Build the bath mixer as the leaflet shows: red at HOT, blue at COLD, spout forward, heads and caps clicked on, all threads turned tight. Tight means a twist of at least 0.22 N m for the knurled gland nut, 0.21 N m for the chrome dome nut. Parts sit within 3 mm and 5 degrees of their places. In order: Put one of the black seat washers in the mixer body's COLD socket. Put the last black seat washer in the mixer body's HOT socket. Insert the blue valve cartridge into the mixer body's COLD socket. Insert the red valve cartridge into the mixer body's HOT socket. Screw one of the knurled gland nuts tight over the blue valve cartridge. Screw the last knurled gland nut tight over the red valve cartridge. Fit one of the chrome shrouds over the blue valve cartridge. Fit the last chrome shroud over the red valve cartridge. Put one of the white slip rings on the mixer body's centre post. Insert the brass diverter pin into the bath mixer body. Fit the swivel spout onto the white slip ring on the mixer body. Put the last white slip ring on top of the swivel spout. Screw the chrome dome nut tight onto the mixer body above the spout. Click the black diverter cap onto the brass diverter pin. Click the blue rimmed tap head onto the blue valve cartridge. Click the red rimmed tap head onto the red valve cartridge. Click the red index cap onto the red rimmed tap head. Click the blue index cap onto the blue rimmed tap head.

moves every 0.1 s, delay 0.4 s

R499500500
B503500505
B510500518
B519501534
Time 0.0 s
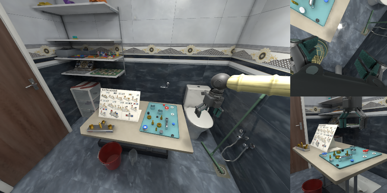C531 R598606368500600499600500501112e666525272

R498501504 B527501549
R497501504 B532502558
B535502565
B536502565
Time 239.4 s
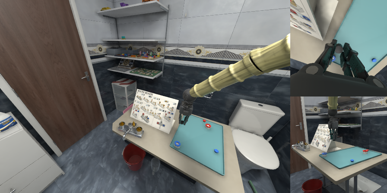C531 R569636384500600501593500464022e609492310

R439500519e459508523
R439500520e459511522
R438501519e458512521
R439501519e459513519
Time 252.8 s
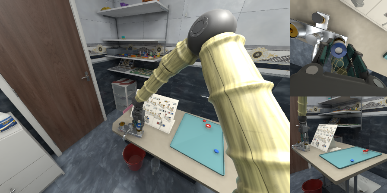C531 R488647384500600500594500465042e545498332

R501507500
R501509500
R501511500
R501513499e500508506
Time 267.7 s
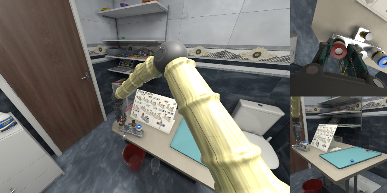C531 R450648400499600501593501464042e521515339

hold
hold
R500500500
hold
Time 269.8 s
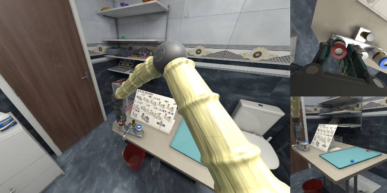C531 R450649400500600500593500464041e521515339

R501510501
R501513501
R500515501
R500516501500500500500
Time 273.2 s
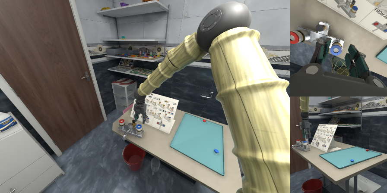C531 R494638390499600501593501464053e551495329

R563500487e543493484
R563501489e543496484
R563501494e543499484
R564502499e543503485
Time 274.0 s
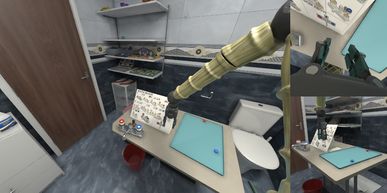C531 R552638380499600500594501465053e594488314

R558505525e533520498
R558505528e531523500
R556505530e528524501
R556506530e525525502
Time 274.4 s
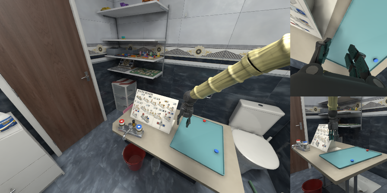C531 R575640385499600500594501465053e609493311

R556506530e523525503
R556506530e521526505
R555508529e518528507
R555511529e516531509
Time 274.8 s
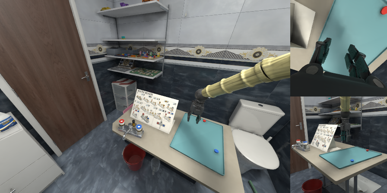C531 R600642397499600500594501465053e623503310

R550515527e513532511
R542518523e509530512
R528519517e505524511
R514516509e502516508
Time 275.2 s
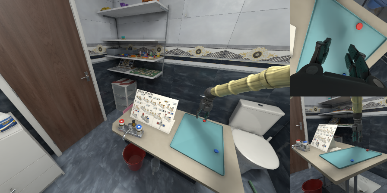C531 R628647411499600499594501465053e635519313

R504510503e500508505
R499506501501500499500
R498502501
hold
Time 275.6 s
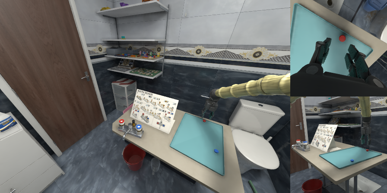C531 R641654417499600499593501465053e638529317

hold
hold
hold
hold
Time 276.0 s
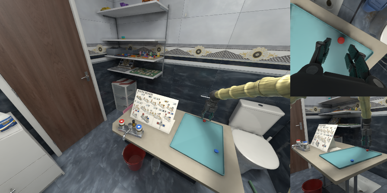C531 R642657418500600500593500465053e638531318

R498499500
hold
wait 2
R502509498500500500490
R504519497
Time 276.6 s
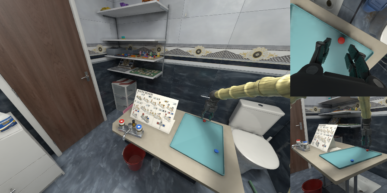C531 R641657418500600500593500465053e638531319

R503524498
R501523499
R499516500
R499510499
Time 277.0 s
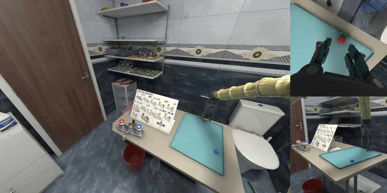C531 R642659418500600500593500464046e638531319

R499503500
hold
hold
hold
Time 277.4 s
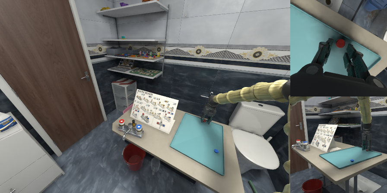C531 R642668417500600500593500464043e638536322

R500500500500500500474
hold
hold
R499499500
hold
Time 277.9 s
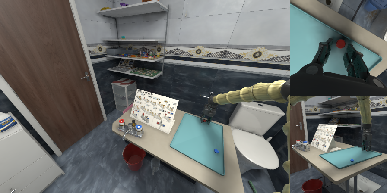C531 R642669417500600500593500465043e638537322

hold
R500491500e502497497
R500477500e502489492
R498459499e501478487
R496445498e500471483
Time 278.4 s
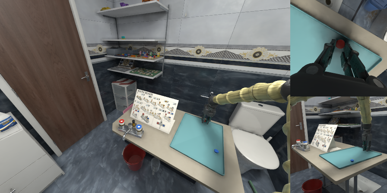C531 R642669417500600500593501464025e638537322

R485443493e497465481
R468453485e492462482
R454466479e488463485
R446478475e484466488
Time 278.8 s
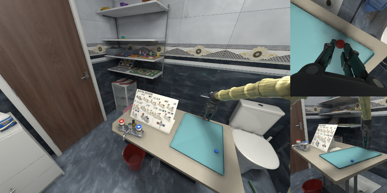C531 R642656417499600501593501465025e638532319

R441487473e481470492
R440492473e480473495
R440493473e478474497
R440494473e475476498
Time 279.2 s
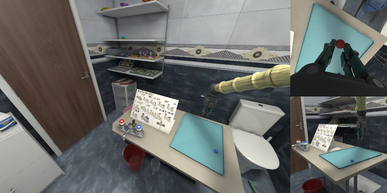C531 R628638411500600501593500464025e636516311

R440495473e473478499
R440495474e472479501
R439495476e469480504
R437496479e466482506
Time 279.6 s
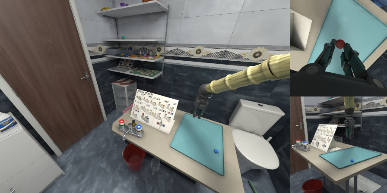C531 R603635399500600501594500465025e626503307

R437497483e463486508
R436497487e461489511
R435498491e459492513
R435499496e458495515
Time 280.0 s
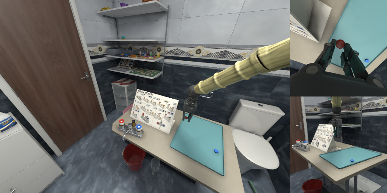C531 R577632389500600501593500464025e613493308

R435499501e458499517
R435499505e457501518
R435500508e457504518
R436501509e457507517
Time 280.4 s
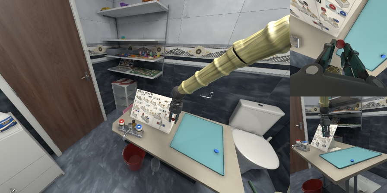C531 R549631384501600501593500464025e595486312

R436500509500500501500e457508516
R436500509e457509515
R436500510e457511513
R435500509e457513512
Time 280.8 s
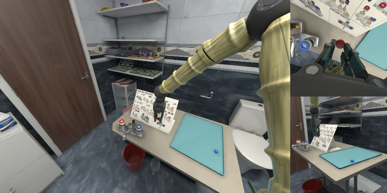C531 R522631386501600500593499464025e576487319

R435500509e457514511
R436500509e457515511
R437502509e457518510
R437505509
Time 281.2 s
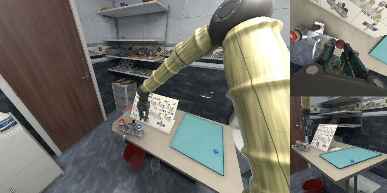C531 R494631390501600500593499464025e556490325

R443511508
R453519507
R469521505500500501500
R487518503
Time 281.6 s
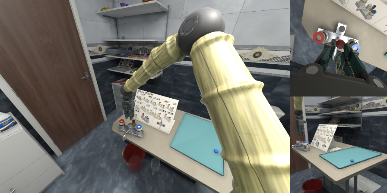C531 R463632394501600500593499464025e532500331

R499513501
R502508500e501504504
R501504500e502503503
Re501501501
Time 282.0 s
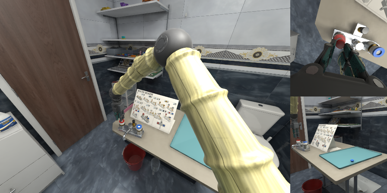C531 R448639396500600499593499464025e521507333

hold
hold
hold
hold
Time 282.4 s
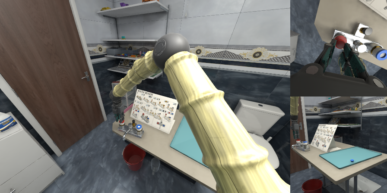C531 R448642396500600500593500464025e520510335

hold
hold
R501500499
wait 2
R500500500
hold
